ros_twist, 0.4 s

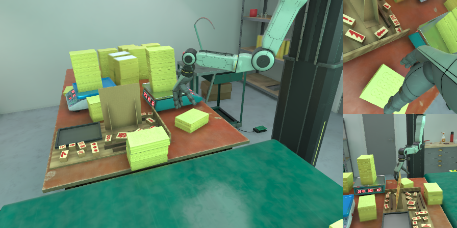R 404 -359 904, -7 40 -91, 17 -90 -41, 115, tips 19 -13 148, 27 125 149, 5 126 150, -16 126 145. Base. Camera 1106 619 1439, -47 -76 -44, -84 55 -4

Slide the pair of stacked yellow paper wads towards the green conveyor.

twist: {linear: {x: -0.002, y: 0.004, z: -0.023}, angular: {x: 0.02, y: 0.01, z: -0.09}}
gripper: {position: 0.115}
thumb: {thumb_x: 0.000, thumb_y: 0.000, thumb_z: 0.000}
index: {index_x: 0.000, index_y: 0.000, index_z: 0.000}
middle: {middle_x: 0.000, middle_y: 0.000, middle_z: 0.000}
ring: {ring_x: 0.000, ring_y: 0.000, ring_z: 0.000}
cmd_vel: {linear: {x: 0.000, y: 0.000}, angular: {z: 0.000}}
